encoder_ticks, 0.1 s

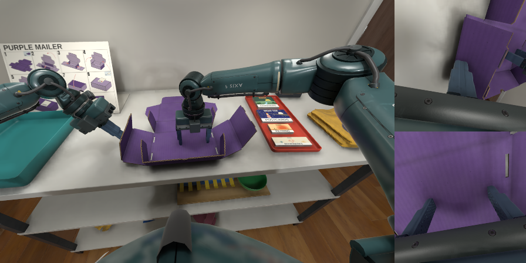R joints 102 16 -108 86 -78 76 -114, 483 -36 815, 1 0 -100, 1 -100 0, 88. L joints 86 58 -83 97 -67 74 -143, 476 199 868, 2 -52 -86, 0 -86 52, 0. Torso joints 258. Base. Head -6 42. Camera 110 -9 1193, 74 -8 -67, -10 -99 0
3205,2231,817,3026,1162,2915,753,88,3031,2708,1103,3157,1282,2889,423,0,258,0,0,2048,1980,2527

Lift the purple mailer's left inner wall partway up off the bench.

3189,2221,802,3017,1152,2908,754,88,3068,2651,1106,3158,1265,2915,498,0,256,0,0,2048,1980,2527
